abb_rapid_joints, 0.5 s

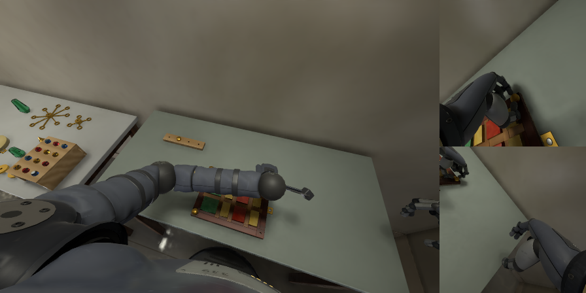R joints 74 111 -93 123 -88 35 168, 358 -443 165, 0 0 -100, 94 35 0, 54, tips 15 12 124, 24 81 126, 6 81 126, -10 40 66, -21 39 59. L joints 41 7 -80 99 6 -92 80, 442 -74 22, 0 0 -100, -100 1 0, 9, tips 17 -30 106, 18 -63 108, 7 -45 63, -10 -43 56, -22 -42 50. Torso joints 781. Base. Camera 121 21 635, 58 17 -80, 28 -96 0
T_ROB_R: MoveAbsJ [74.1,110.9,-93.2,123.2,-87.7,35.1,168.1], vmax, fine, tool0;
T_ROB_R: g_MoveTo 53.8;
T_ROB_R: Set_thumb [14.8,12.4,124.4];
T_ROB_R: Set_index [23.8,81.1,125.5];
T_ROB_R: Set_middle [6.5,81.4,125.8];
T_ROB_R: Set_ring [-9.5,40.4,66.2];
T_ROB_R: Set_little [-20.9,39.1,59.2];
T_ROB_L: MoveAbsJ [41.4,7.5,-79.8,99.4,5.6,-92.4,79.6], vmax, fine, tool0;
T_ROB_L: g_MoveTo 8.8;
T_ROB_L: Set_thumb [17.2,-30.0,106.3];
T_ROB_L: Set_index [17.8,-62.7,108.3];
T_ROB_L: Set_middle [6.6,-45.1,63.0];
T_ROB_L: Set_ring [-9.7,-42.8,56.0];
T_ROB_L: Set_little [-21.8,-41.7,50.4];
Set_torso [781.4];
Set_base [0.0,0.0,0.0];

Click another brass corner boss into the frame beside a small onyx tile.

T_ROB_R: MoveAbsJ [74.1,110.8,-93.1,123.2,-87.7,35.2,168.1], vmax, fine, tool0;
T_ROB_R: Set_thumb [14.7,12.0,124.4];
T_ROB_R: Set_index [23.8,81.2,125.5];
T_ROB_R: Set_middle [6.5,81.5,125.8];
T_ROB_R: Set_ring [-9.5,40.5,66.4];
T_ROB_R: Set_little [-21.5,39.2,58.8];
T_ROB_L: MoveAbsJ [43.6,6.9,-78.9,98.9,7.8,-93.0,78.8], vmax, fine, tool0;
T_ROB_L: g_MoveTo 14.1;
T_ROB_L: Set_thumb [17.2,-26.7,106.9];
T_ROB_L: Set_index [17.6,-67.7,107.4];
T_ROB_L: Set_middle [6.6,-42.9,71.3];
T_ROB_L: Set_ring [-9.7,-41.0,62.3];
T_ROB_L: Set_little [-21.8,-39.6,55.0];
